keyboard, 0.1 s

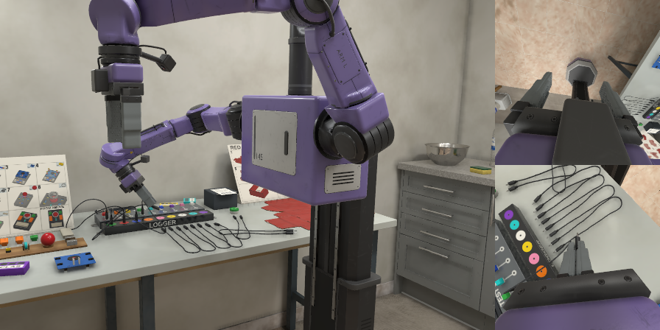R -335 374 1480, 61 79 3, 6 0 -100, 5. L -213 75 741, 0 100 0, -50 0 87, 94. Base. Camera 503, 0 16 99, 100 -1 0

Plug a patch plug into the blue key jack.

R> a1 r11 w21 k1 q3 j5 x5
